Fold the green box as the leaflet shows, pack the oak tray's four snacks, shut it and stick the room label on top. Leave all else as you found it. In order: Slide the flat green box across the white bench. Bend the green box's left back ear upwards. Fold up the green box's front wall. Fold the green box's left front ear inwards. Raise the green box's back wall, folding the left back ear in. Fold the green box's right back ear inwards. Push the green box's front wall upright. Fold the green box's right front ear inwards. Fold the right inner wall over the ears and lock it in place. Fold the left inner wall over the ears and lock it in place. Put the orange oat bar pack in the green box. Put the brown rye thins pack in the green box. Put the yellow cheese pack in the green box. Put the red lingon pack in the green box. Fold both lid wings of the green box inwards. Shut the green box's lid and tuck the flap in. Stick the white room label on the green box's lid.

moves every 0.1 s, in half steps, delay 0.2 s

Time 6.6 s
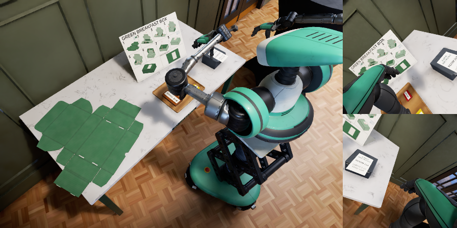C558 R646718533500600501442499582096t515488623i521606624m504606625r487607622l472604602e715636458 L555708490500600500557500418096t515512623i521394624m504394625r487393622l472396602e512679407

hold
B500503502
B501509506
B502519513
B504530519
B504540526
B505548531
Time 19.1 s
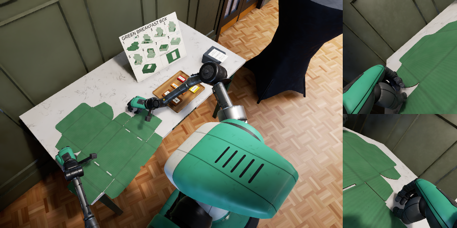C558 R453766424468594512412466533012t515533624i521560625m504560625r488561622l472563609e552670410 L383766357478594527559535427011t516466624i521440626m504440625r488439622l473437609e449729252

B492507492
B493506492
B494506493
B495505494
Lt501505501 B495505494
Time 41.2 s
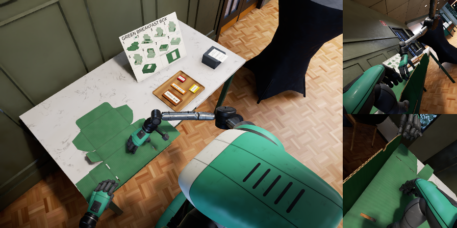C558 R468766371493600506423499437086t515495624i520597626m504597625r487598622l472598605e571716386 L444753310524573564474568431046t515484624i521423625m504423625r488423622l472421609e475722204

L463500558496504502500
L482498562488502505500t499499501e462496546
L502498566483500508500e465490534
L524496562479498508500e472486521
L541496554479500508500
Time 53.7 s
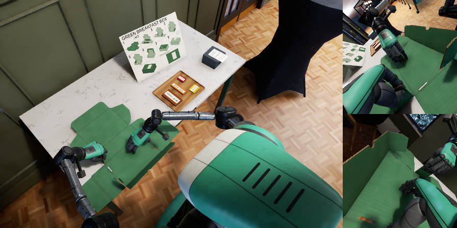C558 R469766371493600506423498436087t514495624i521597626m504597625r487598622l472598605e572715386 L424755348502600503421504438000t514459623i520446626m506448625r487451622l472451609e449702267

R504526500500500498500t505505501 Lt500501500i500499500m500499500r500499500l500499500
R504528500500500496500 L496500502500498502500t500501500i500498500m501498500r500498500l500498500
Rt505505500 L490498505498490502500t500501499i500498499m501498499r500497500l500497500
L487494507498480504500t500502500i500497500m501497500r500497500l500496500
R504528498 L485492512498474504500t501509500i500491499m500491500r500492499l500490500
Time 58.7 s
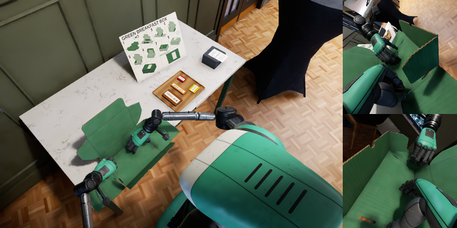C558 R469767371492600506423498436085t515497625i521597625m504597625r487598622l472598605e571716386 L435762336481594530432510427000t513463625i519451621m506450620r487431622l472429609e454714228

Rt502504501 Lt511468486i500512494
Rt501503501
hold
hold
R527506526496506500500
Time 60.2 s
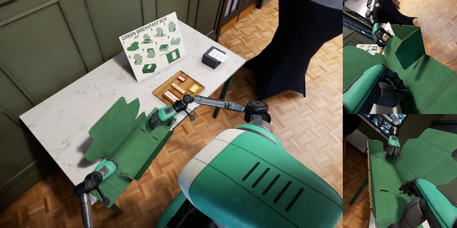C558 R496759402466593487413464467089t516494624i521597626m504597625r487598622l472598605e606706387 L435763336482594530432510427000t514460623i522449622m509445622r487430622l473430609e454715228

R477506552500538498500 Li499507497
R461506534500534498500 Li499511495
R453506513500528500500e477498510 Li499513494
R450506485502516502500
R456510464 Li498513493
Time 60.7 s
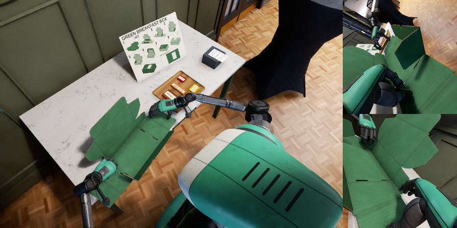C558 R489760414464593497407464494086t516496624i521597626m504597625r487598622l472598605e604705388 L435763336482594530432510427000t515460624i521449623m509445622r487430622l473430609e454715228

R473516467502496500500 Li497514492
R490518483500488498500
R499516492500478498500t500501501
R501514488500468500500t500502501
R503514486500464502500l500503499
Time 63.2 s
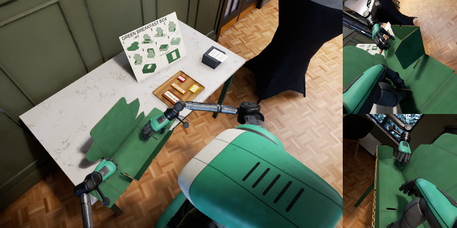C558 R484761382471595489419470450086t515496624i521597626m504597625r487598622l472599605e597710388 L435764336482594530432510427000t515460624i524451622m509445622r487430622l473429609e454715228

R467504493508496503500 L498522498
R468506497509496505500 L498522498498500498500
R470504499507496505500 L498526496
R480504500504496504500
R490502501
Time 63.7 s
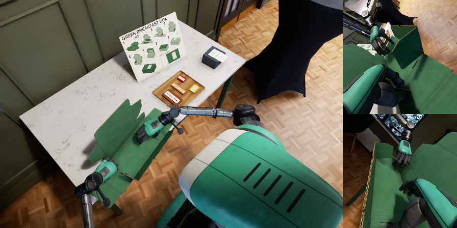C558 R476761380467594495421470447086t515496624i521597626m504597625r487598622l472599605e591713387 L435765336482593531432511428000t515460624i524451622m509445622r487430622l473429609e454715228

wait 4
R496502502
hold
hold
R496502502
hold
hold
R514492539496502498500
R531484575494502499500
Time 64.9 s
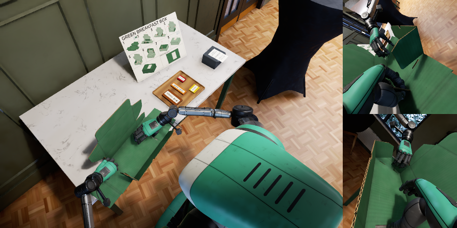C558 R475761380467594496422470446086t515496624i521597626m504597625r487598622l472599605e590714387 L435765336482593531432511428000t515460624i524451622m509445622r487430622l473429609e454715228

R540484601490502497500
R536492601486502497500
R532496603484504498500e489490509 L498526498
R530500604486504497500e481490510
R524500598490510497500
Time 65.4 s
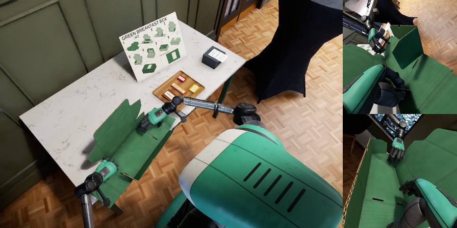C558 R483758399467594489420466450086t515496624i521597626m504597625r487598622l472599605e592711389 L435765336482593531432511428000t515460624i524451622m509445622r487430622l473429609e454715228

R515504589492518497500
R501504576494528497500
R488504565498534498500
R475504553502538500500 L498522496
R466504542502538500500 L498518496
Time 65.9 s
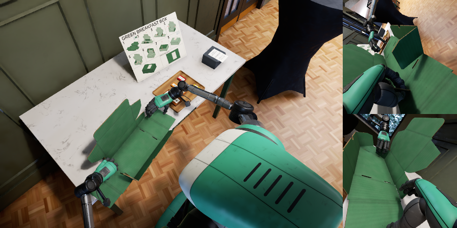C558 R488758421466593486414463465086t515496624i521597626m504597625r487598622l472599605e588710390 L435765336482593531432511427000t515460624i524451622m509445622r487430622l473429609e454715228

R456506524502534500500 L498514498
R452508507500528500500 L498510498
R454510480500516500500 L498508498
R462514462 L498504498
R479520466502498500500
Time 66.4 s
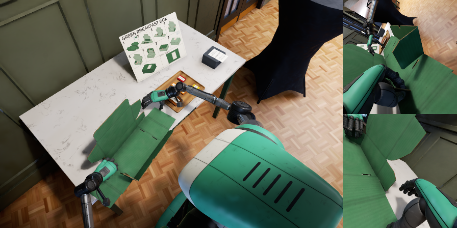C558 R479760429464593495407464491086t515496624i521597626m504597625r487598622l472599605e585711389 L435764336482594530432510428000t515460624i524451622m509445622r487430622l473429609e454715228

R494528482502496500500e494506497
R505524489
R511524485500500500500
R520524474498504500500 L496508500498502498500
R526522461498508502500t505497501 L494506503
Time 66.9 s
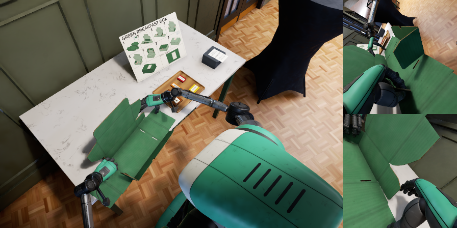C558 R475761423465594497407465490084t512498624i521597626m504597625r487598622l472599605e586711389 L435764336482594530432510428000t515460624i524451622m509445622r487430622l473429609e454715228

R531520451496510502500t510494501 L492506503
R533520447496510502500t513491500 L492506503500502500500
R529520449496510500500t515488499 L490506505
R526520453496508500500t516487499i501500500
R515520468t516485498 L492508505498500498500
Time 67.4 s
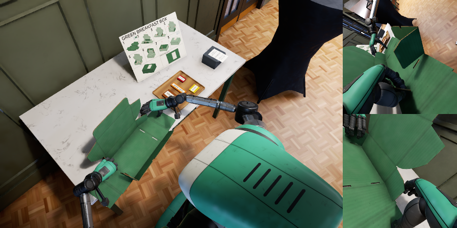C558 R481762415464593500407464497078t507505625i520597626m504597625r487598622l472599605e598707389 L435764336483594531430511429000t515460624i524451622m509445622r487430622l473429609e454715229

R508522481t516486498
Rt516486497
Rt515487497
Rt514488497i501501499
R501514492t513489497
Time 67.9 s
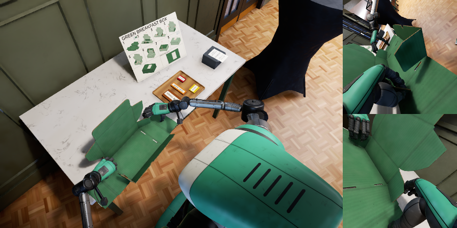C558 R483761411465593501407465499084t514498625i521597626m504597625r487598622l472599605e600705389 L434764336483594530430511429000t516460624i524451622m509446622r487430622l473429609e453715230

R500496496t511490497
R491486511498494502500t508492498i501501500
R479482534500482502500t500498499 L496506500
R466486546500474502500t491507502
R459492550500474502500t489509502i499499500
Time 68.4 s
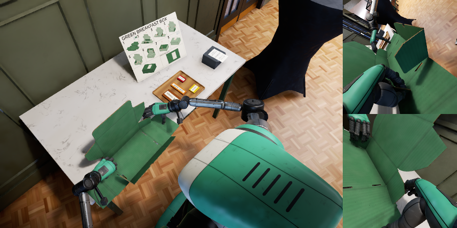C558 R483760412465594499406465497096t527487622i522598625m504597625r487598622l472599605e598706390 L434764337483594530430510429000t516460624i524451622m509446622r487430622l473429609e453715230

R451498551e416516504
R441504552500500500500t496504501e416506504
R446512541500508500500
R468526523
R496528504
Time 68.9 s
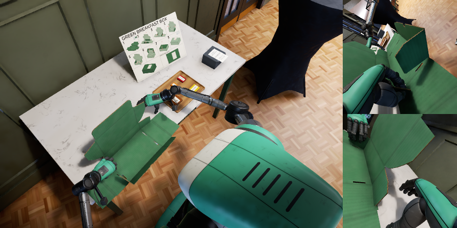C558 R471759424465593494408464486087t516496624i521597625m504597625r487598622l472599605e578711390 L434764337483594530430511429000t516460624i524451622m509446622r487430622l473429609e453715230

R517516490
R528508481500504500500 L498508502
R534506475500510500500 L498508504500502500500
R533506471500514500500 L497508506
R533506469500516500500t502496499 L497508508498502500500
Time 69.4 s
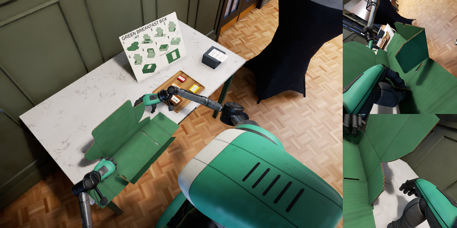C558 R472762424464593495407464489083t514499625i521597625m504597625r487598622l472599605e582712389 L434764337484594530430511429000t516460624i524451622m509446622r487430622l473429609e453715230

R529506471500516500500 L497508508498502498500
R528506473498514500500t503495499 L497506506
R518498478498510500500 L496506504
R509486487
R509480489t503496500e519478508
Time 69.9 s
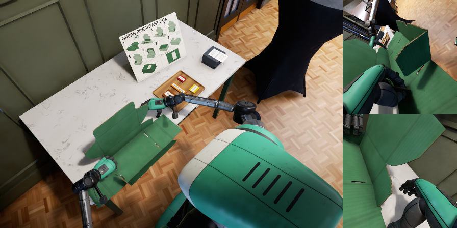C558 R479762417464593500407464500084t513498624i521597625m504597625r487598622l472599605e595708390 L434764338484594531429511431000t516460624i524450622m509446622r487430622l473429609e453715232

R520482480t501499500
R531492467t499502500
R533502467
R524506476
hold
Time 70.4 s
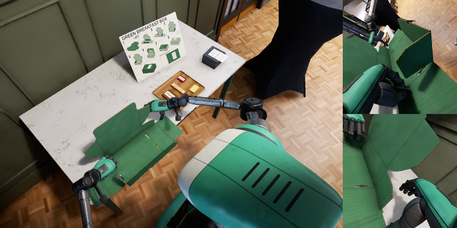C558 R484759412464593501407464501087t516495624i521597625m504597625r487598622l472599605e602702391 L434764338484594531429511431000t516460624i524450622m509446622r487430622l473429609e453715232

hold
hold
R511504505
R521508508500498500500 L498504500
R520516504500492500500
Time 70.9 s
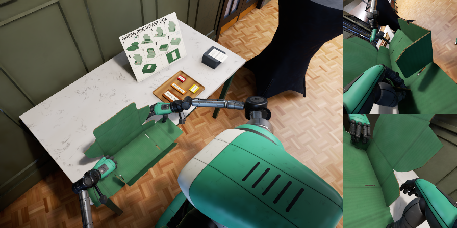C558 R486760410464593500407464501086t515496624i521597625m504597625r487598622l472599605e604701390 L434764338484594531429511431000t516460624i524450622m509446622r487430622l473429609e453715232

R508520497500484500500
R501514492500472500500 L500504504500502500500
R501514488500464500500 L505504508
R503512486498458500500 L509506509
R503512486498458502500t498499500 L509506511
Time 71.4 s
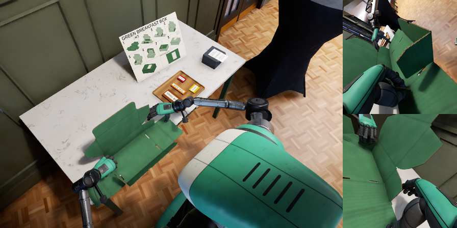C558 R489762409465594496407465488085t516497624i521597625m504597625r487598622l472599605e603705389 L434763339484594531428511431000t516460624i524450622m509446622r487430622l473429609e453716233

R505512485498458502500
R505512485500458502500t497498500
R505512485500458502500t497497500i501500501 L498504502
R507512485498458502500e456510504 Lm497511494
R509512487498456500500t497497500
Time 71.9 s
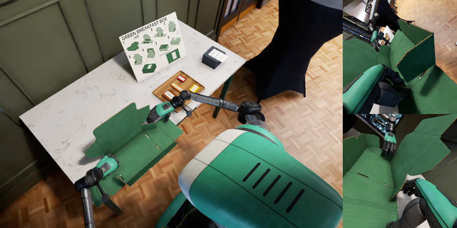C558 R490761406469594484417465457084t516498625i520597625m504597625r487598622l472599605e595709389 L436764340484594531428511431000t517460624i524449623m509447622r487430622l473429609e453716233

R511510485498460500500t497496499i502500500 Lm497510495
R515498472502484496500 L498504502498502498500
R518486456505510493500
R511482451505522493500t501498500i501502500
R499488452502520498500t502501500
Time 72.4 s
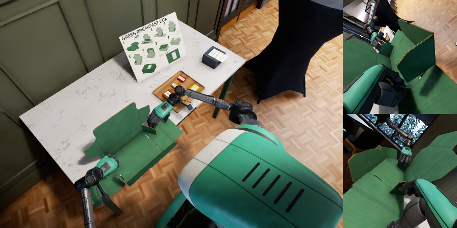C558 R493761401476594478429467438086t513495624i522596626m504597625r487598622l472599605e593708390 L436764340485594531428510432000t517460624i524449623m509447622r487430622l473429609e453716234

R492498457500518498500i500503499
R488502459502518500500
R480504456504520504500t501501500i499502499
R469506453509520507500i499500500m501502500
R464506457509514507500 L498510498
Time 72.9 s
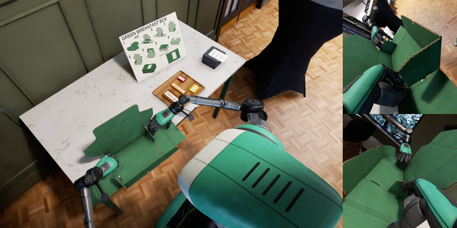C558 R492760390475596485418471450086t514496624i522598625m503596625r487598622l472599605e602705389 L436763340485594531427510432000t517460624i524449623m509447622r487430622l473429609e453716234

R461502470509506507500i500499500e484508502 L500514498
R464502485509500505500i500499500r500501499l500499501 L500518498
R467504495511496505500 L500520500
R468504499510494503500l500501500 L500522498
R470504499508494503500 L500526498
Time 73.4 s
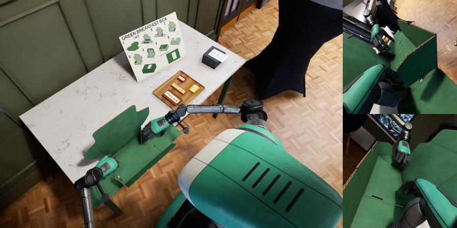C558 R484761382469595495416470455086t515496624i521597625m504598625r487598622l472596606e598707389 L436764340484594531428511432000t518460624i525448623m509448622r487430622l473429609e453716234

R478502500l500504498 L500526498498500498500
hold
Rl499502499 L500526498
Rl499500500
hold
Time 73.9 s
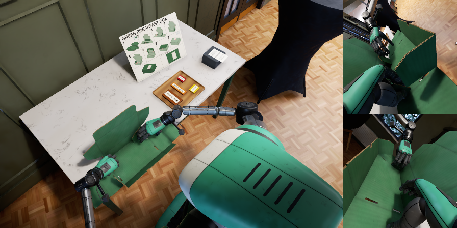C558 R479761382467594498418470451086t515496624i521597625m504598625r487598621l473598605e595709389 L436765340484593532428511432000t518460624i525448623m508448622r487430622l473429609e454716234

hold
R496502504l499499501
hold
Rl498499500
R498500504l498501499
hold
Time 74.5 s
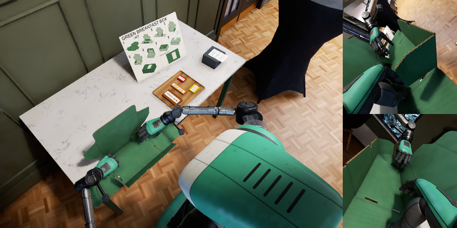C558 R479761382467594498418470451086t515496624i521597625m504598625r487598621l473597606e595710389 L436765340484593532428511432000t518460624i525448623m508448622r487430622l473429609e454716234

Rl498501500
Rl498502500
R502488500495504494500t500506500i500494500m500494500r500494500l500492504 L500526498502504496500
R512464497488508483500m500489500 L498526496507508489500
R510442483486514477500t500506500i500494500m500495500r500494500l500496502 L498526496513512485500
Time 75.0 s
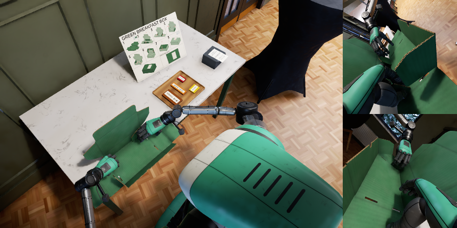C558 R479760382468595497417470452084t515498624i521596625m504597625r487597621l472597606e595709389 L436765340485593533427512432000t518460624i525448623m508448622r487430622l473429609e454716234

R501434466488520481500t500505500i500494500m500495500r500494500l500498501 L498526496514514483500
R490438443493524487500t500506501i500496501m500499500 L498526496511512485500
R485446425495526492500t500516500i500492501m500495500
R491462410497526494500t501526497i500487499m500492499 L502524498500502496500
R506484401500522496500t500500499i500500499m500499500
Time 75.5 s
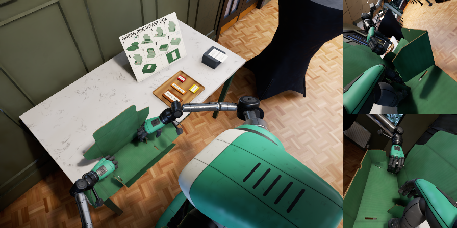C558 R480746371480598494407479469063t515509625i521586626m504588625r487588621l473590609e594704392 L436765340497590543424526441000t518459623i525447623m509447622r487430622l473429609e455718235

R518500396500520496500t500489500
R522504393500518496500 L502524500498502498500
R514512400500518498500
R503524411500514498500
R489542429500510498500
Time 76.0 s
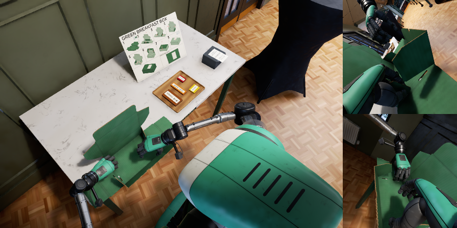C558 R484745345482598497403482486063t515508624i521586625m504586625r487588621l473590609e591714387 L436765340498590544424527441000t518459623i525447623m509447622r487430622l473429609e455719235

R475560448500508500500
R468554477500506500500
R463526510500504500500
R461498532
R460488540
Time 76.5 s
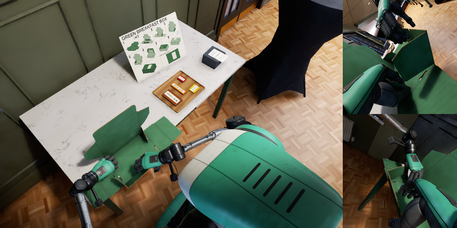C558 R478755335482598498402482492064t515507624i521586625m504587625r487588621l473590609e585724378 L436765340498590544424527441000t518459623i525447623m509447622r487430622l473429609e455719235

R460486540
R460488540t499500500
R469492531
R484494518
Rt498501500
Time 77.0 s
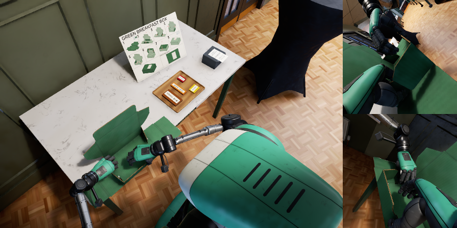C558 R469752344482598498402482493066t516506624i521586625m504587625r487588621l473590609e578722380 L436765340498590544424527441000t518459623i525447623m509447622r487430622l473429609e455719235

R498500502t498502500
Rt497502500
L502524498e500500500
Rt497503500 L504526496509502505500
L503528494519502514500
L505528493522500522500
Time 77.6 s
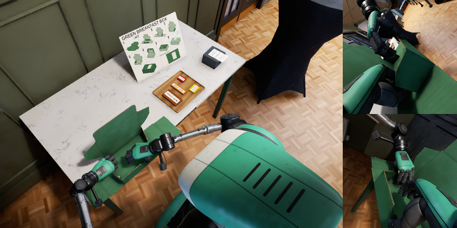C558 R469752345482598498402482493066t516506624i521586625m504587625r487588621l473590609e578722381 L436765340497590544424527441000t518459623i525447623m509447622r487430622l473429609e455718234

L506528495517498527500
L506528497501492526500
Rt498502500 L508526501488486525500
L508526501480482522500
L506526501480482522500
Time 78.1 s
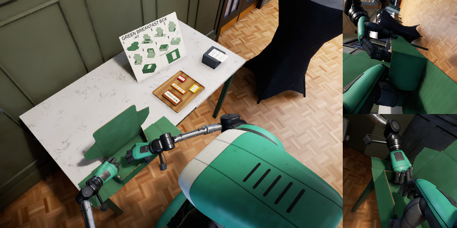C558 R469752345482598498402482493065t515506624i521586625m504587625r487588621l473590609e578722381 L436765340478581554421518441000t519459623i525447623m509447623r487430622l473429609e458719226

L504526500490486521500
Rt498503500 L504528498502492520500
L504528496512498521500
L503528494518502518500
L501528494513502513500
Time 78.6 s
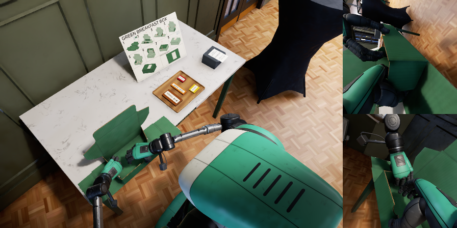C558 R469752345482598498402482493065t515507624i521586625m504587625r487588621l473590609e578722381 L437765340457577546427501431000t519460623i525448623m509448622r487430622l473429609e458718222

L500526496
hold
hold
R530504519500490500500e535472525
R562506538500480498500
